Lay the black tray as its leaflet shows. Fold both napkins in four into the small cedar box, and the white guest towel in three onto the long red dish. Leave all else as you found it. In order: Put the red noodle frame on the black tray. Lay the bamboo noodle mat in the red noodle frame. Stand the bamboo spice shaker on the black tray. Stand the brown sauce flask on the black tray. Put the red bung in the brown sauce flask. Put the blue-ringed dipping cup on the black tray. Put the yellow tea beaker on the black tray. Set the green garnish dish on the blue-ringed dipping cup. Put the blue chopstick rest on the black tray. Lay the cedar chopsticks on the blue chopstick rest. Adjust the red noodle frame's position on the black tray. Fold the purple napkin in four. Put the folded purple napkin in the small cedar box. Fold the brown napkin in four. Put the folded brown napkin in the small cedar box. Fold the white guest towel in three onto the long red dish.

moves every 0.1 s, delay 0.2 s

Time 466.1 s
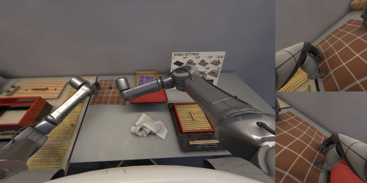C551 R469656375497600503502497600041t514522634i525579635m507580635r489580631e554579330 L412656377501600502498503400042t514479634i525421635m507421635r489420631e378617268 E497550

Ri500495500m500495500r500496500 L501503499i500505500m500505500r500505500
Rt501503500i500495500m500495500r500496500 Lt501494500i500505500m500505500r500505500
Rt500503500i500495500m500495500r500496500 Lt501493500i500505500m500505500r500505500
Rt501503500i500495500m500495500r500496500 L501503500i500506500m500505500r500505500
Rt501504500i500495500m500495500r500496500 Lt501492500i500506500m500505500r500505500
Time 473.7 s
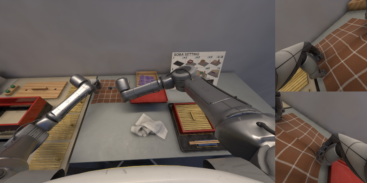C551 R469656375496600504502496600000t517542634i525556635m507556635r489551631e554579330 L413656378500600500493500400040t514477634i525421635m506421635r489421631e379616271 E497550

Lt500494499i500504500m500503500r500503500
L501503499t499501501i500501501
L500504499t499504502r500503500
Lt499503501m500501501r500503500
Lr500503500
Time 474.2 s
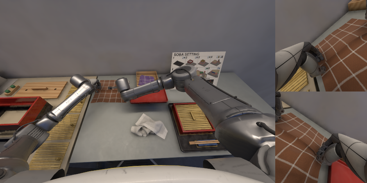C551 R469656375496600504502496600000t517542634i525556635m507556635r489551631e554579330 L413657379500600501493501400025t516467633i524427634m506425634r489427631e379616271 E497550

Lt499503501
hold
Lr500501500
Lt499500500i501500500m500501500
Lt500491498i500506499m500504500
L501504498t501480493i499512497m500507498
Lt502474490i499515496m500508498r500501500
Lt501481493i499511497m500507499r500503500
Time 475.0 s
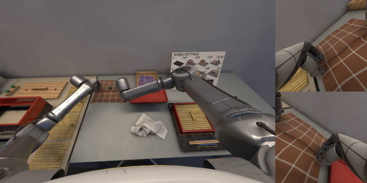C551 R469656375496600504502496600000t517542634i525556635m507556635r489551631e554579330 L413657379500600500493500400022t516467633i525429634m506428634r489431631e379616271 E497550

Lt499490497i499507498r500503500
L500502499t499491497i499508498m500504500r500504500
L500503499t500490495i499510497m500504499r500504500
Lt500489495i499511497m500504499r500504500
Lt500488495i499511497m500503500r500503500
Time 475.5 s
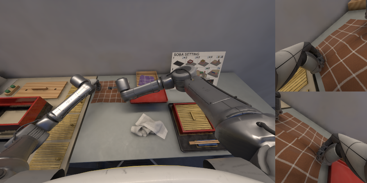C551 R469656375497600504502496600000t517542634i525556635m507556635r489551631e554579330 L413657378500600500493500400000t519448628i524438633m506438632r489434631e379616271 E497550

L501504499t500488495i498512496r500502500
Lt500487494i498513495m500503499r500503500
Lt500486493m500504499
Rt500501500i500498499 Lt500488495i498512496m500503500
Rt500506499i499495499m500498500 Lt500491497i498510497m500501500r500501500
Rt501510497i499493498m500497499 Lt499493498i499509498r500501500
